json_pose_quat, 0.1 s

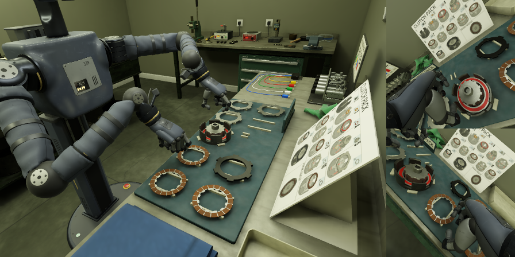R 497 -15 59, -8 8 -99, 98 19 -6, 19, tips 17 23 106, 17 70 107, 7 43 74, -10 41 66, -21 39 59. L 557 218 111, -1 0 -100, -100 -5 1, 29, tips 16 -17 108, 16 -78 110, 6 -43 74, -10 -41 66, -22 -39 59. Base. Camera 856 -522 513, -41 75 -52, 89 45 -6
{"right": {"position": [0.497, -0.015, 0.059], "rotation": [0.054, -0.637, -0.769, -0.005], "gripper": 0.019, "thumb": [0.017, 0.023, 0.106], "index": [0.017, 0.070, 0.107], "middle": [0.007, 0.043, 0.074], "ring": [-0.010, 0.041, 0.066], "little": [-0.021, 0.039, 0.059]}, "left": {"position": [0.557, 0.218, 0.111], "rotation": [0.003, 0.726, -0.688, -0.005], "gripper": 0.029, "thumb": [0.016, -0.017, 0.108], "index": [0.016, -0.078, 0.110], "middle": [0.006, -0.043, 0.074], "ring": [-0.010, -0.041, 0.066], "little": [-0.022, -0.039, 0.059]}, "base": [0.000, 0.000, 0.000]}

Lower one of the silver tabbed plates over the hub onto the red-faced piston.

{"right": {"position": [0.496, -0.015, 0.059], "index": [0.017, 0.071, 0.107], "little": [-0.021, 0.039, 0.060]}, "left": {"position": [0.550, 0.241, 0.101], "rotation": [0.012, 0.716, -0.698, -0.008], "gripper": 0.025, "thumb": [0.016, -0.020, 0.106], "index": [0.017, -0.074, 0.108], "middle": [0.006, -0.043, 0.075], "ring": [-0.010, -0.040, 0.065], "little": [-0.021, -0.039, 0.059]}}
